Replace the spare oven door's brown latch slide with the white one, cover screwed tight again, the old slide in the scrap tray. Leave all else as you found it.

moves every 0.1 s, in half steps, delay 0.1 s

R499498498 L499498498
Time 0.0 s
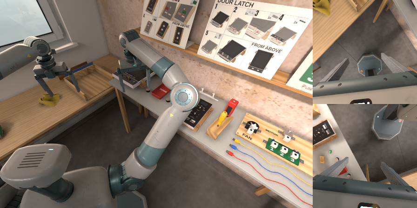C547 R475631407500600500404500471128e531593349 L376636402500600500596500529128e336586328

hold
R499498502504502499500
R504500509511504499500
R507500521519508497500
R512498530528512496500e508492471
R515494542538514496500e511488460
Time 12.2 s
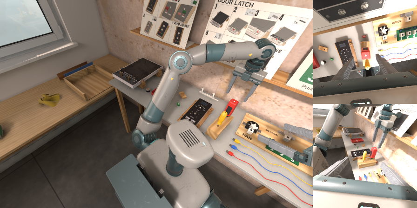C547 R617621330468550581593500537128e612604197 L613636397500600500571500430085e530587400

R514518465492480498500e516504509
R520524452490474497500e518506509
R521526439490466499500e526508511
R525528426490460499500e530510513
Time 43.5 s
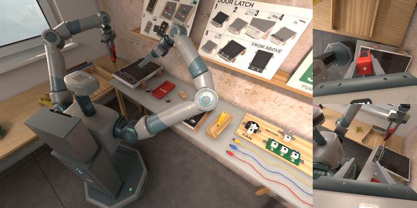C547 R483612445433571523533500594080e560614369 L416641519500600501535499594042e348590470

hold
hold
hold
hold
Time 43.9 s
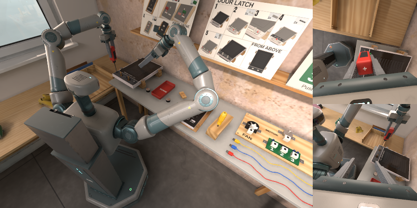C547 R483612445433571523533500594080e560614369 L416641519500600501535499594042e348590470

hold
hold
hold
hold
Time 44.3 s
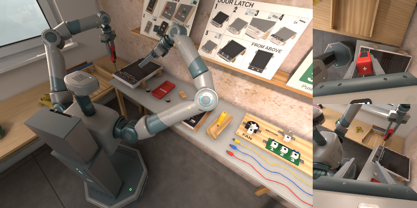C547 R483612445433571523533500594080e560614369 L416641519500600501535499594042e348590470

hold
hold
hold
hold
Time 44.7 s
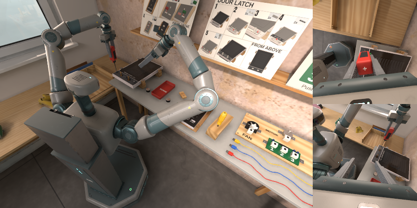C547 R483612445433571523533500594080e560614369 L416641519500600501535499594042e348590470

hold
hold
hold
hold
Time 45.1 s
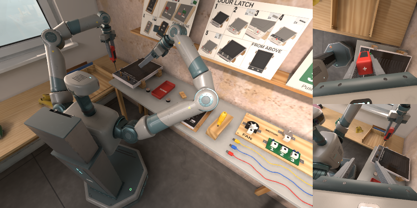C547 R483612445433571523533500594080e560614369 L416641519500600501535499594042e348590470

hold
hold
hold
hold
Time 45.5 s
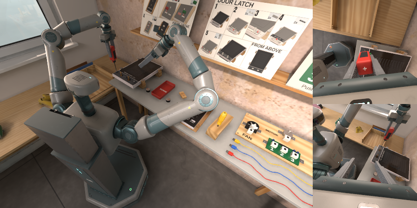C547 R483612445433571523533500594080e560614369 L416641519500600501535499594042e348590470

hold
hold
hold
hold
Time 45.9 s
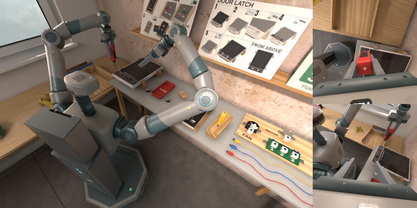C547 R483612445433571523533500594080e560614369 L416641519500600501535499594042e348590470

hold
hold
hold
hold
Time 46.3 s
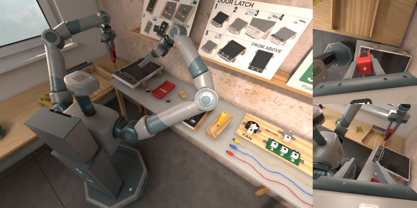C547 R483612445433571523533500594080e560614369 L416641519500600501535499594042e348590470

hold
hold
hold
hold
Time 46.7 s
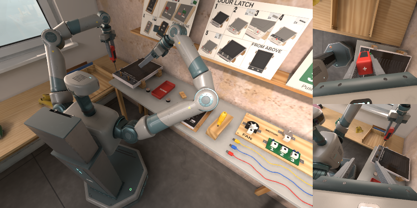C547 R483612445433571523533500594080e560614369 L416641519500600501535499594042e348590470

hold
hold
hold
hold
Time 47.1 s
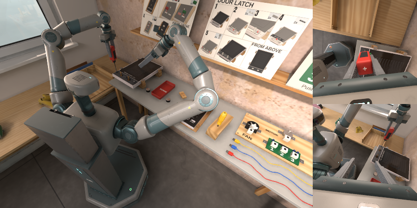C547 R483612445433571523533500594080e560614369 L416641519500600501535499594042e348590470

hold
hold
hold
hold
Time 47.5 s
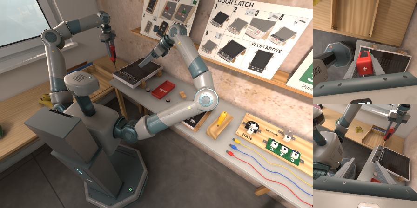C547 R483612445433571523533500594080e560614369 L416641519500600501535499594042e348590470

hold
hold
hold
hold
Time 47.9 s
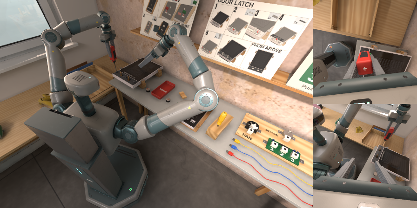C547 R483612445433571523533500594080e560614369 L416641519500600501535499594042e348590470

hold
hold
hold
hold
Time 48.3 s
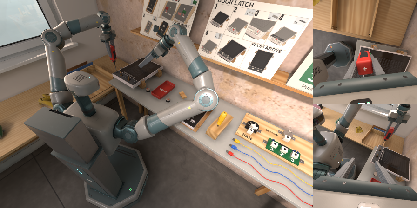C547 R483612445433571523533500594080e560614369 L416641519500600501535499594042e348590470

hold
hold
hold
hold
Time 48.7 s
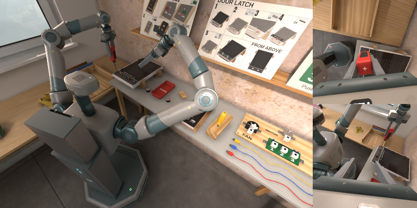C547 R483612445433571523533500594080e560614369 L416641519500600501535499594042e348590470

hold
hold
hold
hold
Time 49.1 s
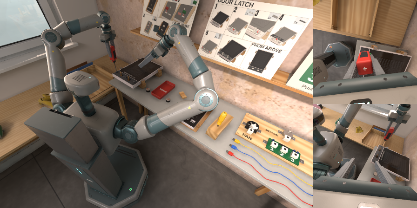C547 R483612445433571523533500594080e560614369 L416641519500600501535499594042e348590470

hold
hold
hold
hold
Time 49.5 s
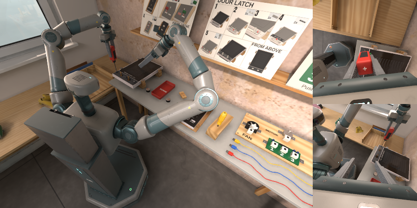C547 R483612445433571523533500594080e560614369 L416641519500600501535499594042e348590470

hold
hold
hold
hold
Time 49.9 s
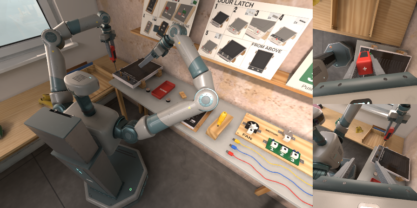C547 R483612445433571523533500594080e560614369 L416641519500600501535499594042e348590470

hold
hold
hold
hold
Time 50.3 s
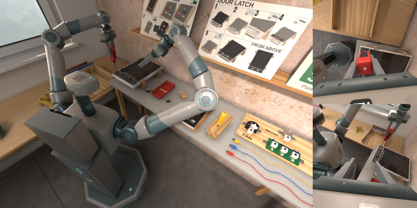C547 R483612445433571523533500594080e560614369 L416641519500600501535499594042e348590470

hold
hold
hold
hold
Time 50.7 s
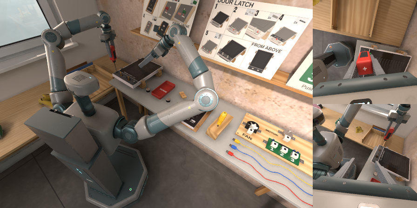C547 R483612445433571523533500594080e560614369 L416641519500600501535499594042e348590470

hold
hold
hold
hold
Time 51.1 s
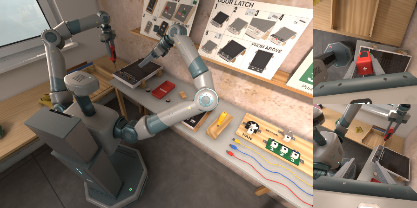C547 R483612445433571523533500594080e560614369 L416641519500600501535499594042e348590470

hold
hold
hold
hold
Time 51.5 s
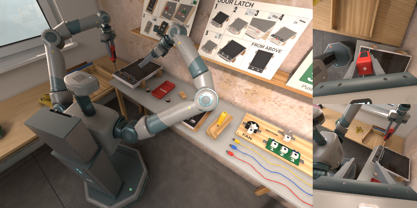C547 R483612445433571523533500594080e560614369 L416641519500600501535499594042e348590470

hold
hold
hold
hold
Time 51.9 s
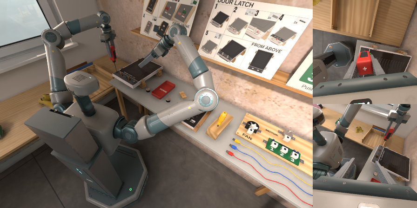C547 R483612445433571523533500594080e560614369 L416641519500600501535499594042e348590470

hold
hold
hold
hold
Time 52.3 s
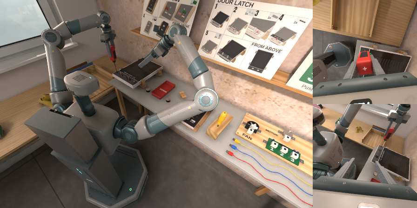C547 R483612445433571523533500594080e560614369 L416641519500600501535499594042e348590470

hold
hold
hold
hold
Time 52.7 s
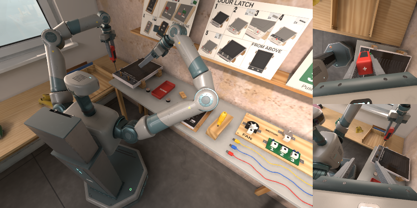C547 R483612445433571523533500594080e560614369 L416641519500600501535499594042e348590470

hold
hold
hold
hold
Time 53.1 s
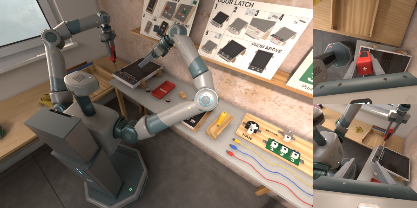C547 R483612445433571523533500594080e560614369 L416641519500600501535499594042e348590470

hold
hold
hold
hold
